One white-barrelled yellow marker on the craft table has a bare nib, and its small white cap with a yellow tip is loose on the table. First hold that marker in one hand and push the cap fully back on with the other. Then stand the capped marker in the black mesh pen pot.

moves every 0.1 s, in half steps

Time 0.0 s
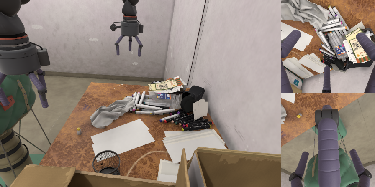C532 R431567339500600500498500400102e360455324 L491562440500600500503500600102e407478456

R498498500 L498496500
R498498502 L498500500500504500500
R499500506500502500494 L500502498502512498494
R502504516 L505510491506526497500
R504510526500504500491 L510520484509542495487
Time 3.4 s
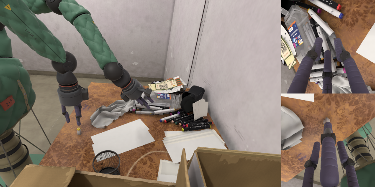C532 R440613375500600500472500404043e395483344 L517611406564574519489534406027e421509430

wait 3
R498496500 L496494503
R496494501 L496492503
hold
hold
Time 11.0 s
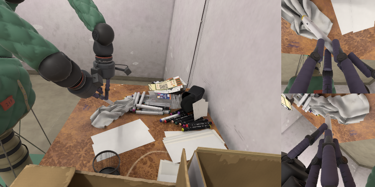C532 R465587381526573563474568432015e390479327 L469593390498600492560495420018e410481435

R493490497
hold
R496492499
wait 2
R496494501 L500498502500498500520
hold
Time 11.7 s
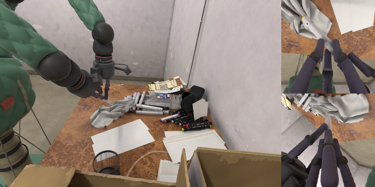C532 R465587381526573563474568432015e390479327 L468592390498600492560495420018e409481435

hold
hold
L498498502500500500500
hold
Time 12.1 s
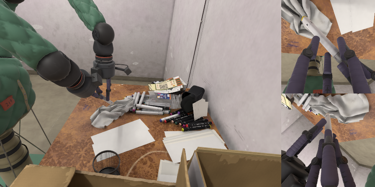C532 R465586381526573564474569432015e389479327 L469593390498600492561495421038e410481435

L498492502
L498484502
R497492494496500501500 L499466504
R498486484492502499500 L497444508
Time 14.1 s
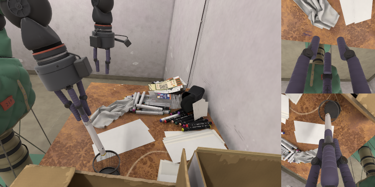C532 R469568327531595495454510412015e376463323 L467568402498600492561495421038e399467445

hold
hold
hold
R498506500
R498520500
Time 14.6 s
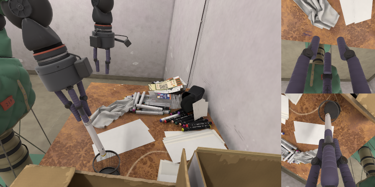C532 R469568326530595494454509412015e376463323 L467568402498600492561495421038e399467445

R500546500
R502568500
R502586500
R502594500
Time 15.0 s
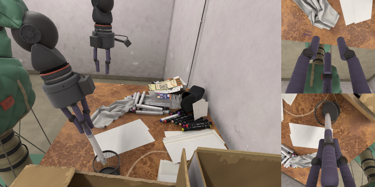C532 R470580326530595494454509412015e381468322 L467568402498600492561495421038e399467445

R502586500
R502574502
R502556502
R504542501
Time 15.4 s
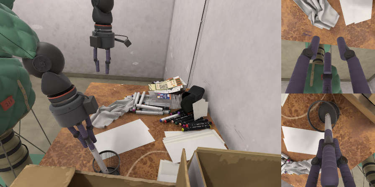C532 R470593326530595494454509412015e386475321 L467568402498600492561495421038e399467445

R504528499
R504520499
R502510500
hold
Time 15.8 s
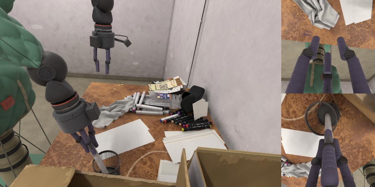C532 R471597326530595494454509412015e389479321 L467568402498600492561495421038e399467445

hold
hold
R498496502500500500531
hold
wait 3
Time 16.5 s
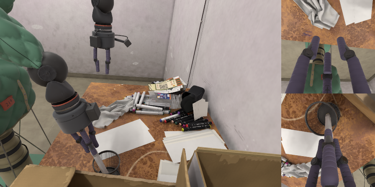C532 R471597326530595494454509412017e389479321 L467568402498600492561495421038e399467445

hold
hold
hold
R496492501
R492482501
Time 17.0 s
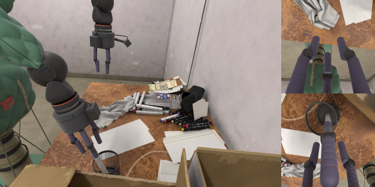C532 R471597326530595494454509412046e389479321 L467568402498600492561495421038e399467445

R486464504
R480442505
R475420508
R469400508
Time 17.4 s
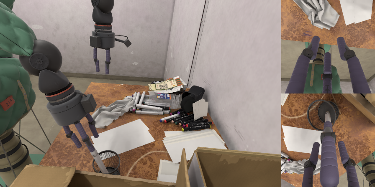C532 R469591326531595494454510412046e384473321 L467568402498600492561495421038e399467445

R465396509
R467400507
R473416506
R479438505
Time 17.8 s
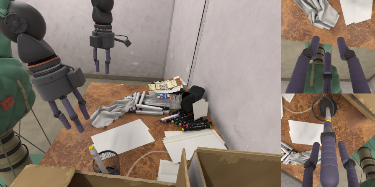C532 R464573327531595494454510412046e374463322 L467568402498600492561495421038e399467445

R486462504
R492480503
hold
hold
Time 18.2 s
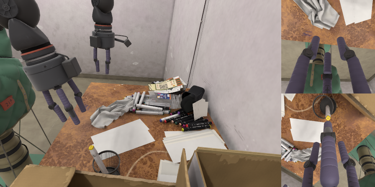C532 R462568327531595494454510412046e371461322 L467568402498600492561495421038e399467445

R498496502
hold
hold
hold
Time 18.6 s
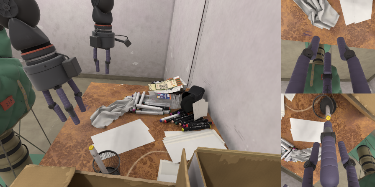C532 R462568327530595494454510412046e371461322 L467568402498600492561495421038e399467445

hold
hold
hold
hold
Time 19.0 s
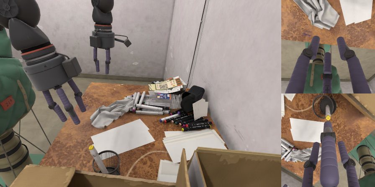C532 R462568327530595494454510412046e371461322 L467568402498600492561495421038e399467445

done
